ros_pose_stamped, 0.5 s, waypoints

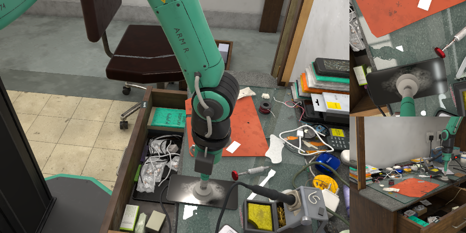R 528 -103 -4, -1 0 -100, 99 -15 -1, 0. Camera 518 -513 593, -9 73 -67, 99 13 1
pose: {position: {x: 0.5278, y: -0.1027, z: -0.0040}, orientation: {x: -0.759, y: -0.651, z: 0.005, w: 0.004}}
gripper: {position: 0.0000}

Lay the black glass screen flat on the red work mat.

pose: {position: {x: 0.5254, y: -0.1020, z: -0.0033}, orientation: {x: -0.760, y: -0.650, z: 0.003, w: 0.002}}
